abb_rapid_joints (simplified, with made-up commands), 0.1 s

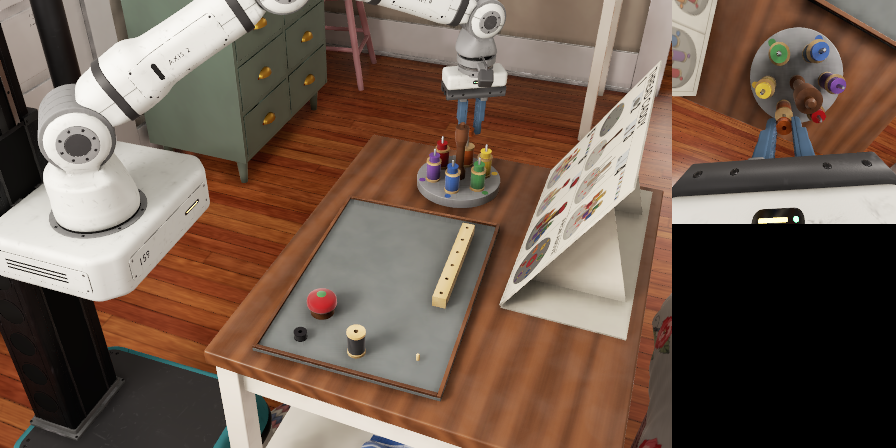R joints -39 55 59 0 67 100, 604 445 884, -1 -1 -100, -88 -48 1, 19. Torso joints 451. Base. Camera 842 -811 1595, -31 74 -60, 93 36 -3
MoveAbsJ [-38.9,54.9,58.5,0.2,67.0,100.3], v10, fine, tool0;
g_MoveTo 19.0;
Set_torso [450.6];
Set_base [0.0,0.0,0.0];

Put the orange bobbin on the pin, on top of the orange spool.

MoveAbsJ [-39.0,55.7,59.1,0.3,65.5,100.3], v80, fine, tool0;
g_MoveTo 13.2;
